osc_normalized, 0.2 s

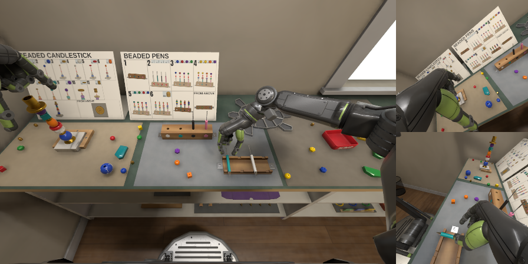R 416 -108 76, -47 5 -88, 9 100 1, 14, tips 15 27 124, 15 67 125, 6 44 74, -10 40 66, -21 39 59. L 339 319 367, 0 0 -100, -100 0 0, 72, tips 15 12 123, 16 -105 124, 6 -44 75, -10 -40 67, -21 -39 60. Base. Head 0 50. Camera 99 1 566, 64 0 -77, 0 -100 0

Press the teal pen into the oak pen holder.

[-0.021, -0.027, -0.101, 0.004, 0.050, -0.003, 0.73, 0.000, 0.000, 0.000, 0.000, 0.000, 0.000, 0.000, 0.000, 0.000, 0.000, 0.000, 0.000, 0.000, 0.000, 0.000, 0.000, 0.000, 0.000, 0.000, 0.000, 0.000, -0.50, 0.000, 0.000, 0.000, 0.000, 0.000, 0.000, 0.000, 0.000, 0.000, 0.000, 0.000, 0.000, 0.000, 0.000, 0.000, 0.000, 0.000, 0.000, 0.000, 0.000]
